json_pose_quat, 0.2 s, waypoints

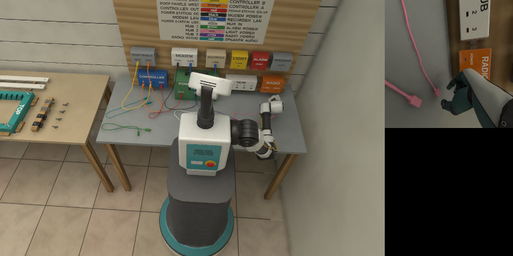R 553 -496 862, 29 -60 -75, 91 41 3, 16, tips 15 25 125, 15 68 125, 6 43 74, -10 40 66, -22 39 60. Base. Camera -654 20 2168, 60 2 -80, 6 -100 1
{"arm": {"position": [0.553, -0.496, 0.862], "rotation": [0.304, 0.513, 0.782, -0.181], "gripper": 0.016, "thumb": [0.015, 0.025, 0.125], "index": [0.015, 0.068, 0.125], "middle": [0.006, 0.043, 0.074], "ring": [-0.010, 0.040, 0.066], "little": [-0.022, 0.039, 0.060]}, "base": [0.000, 0.000, 0.000]}

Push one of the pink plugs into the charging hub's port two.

{"arm": {"position": [0.553, -0.496, 0.851], "rotation": [0.342, 0.502, 0.767, -0.206], "middle": [0.006, 0.044, 0.074], "little": [-0.021, 0.039, 0.060]}}
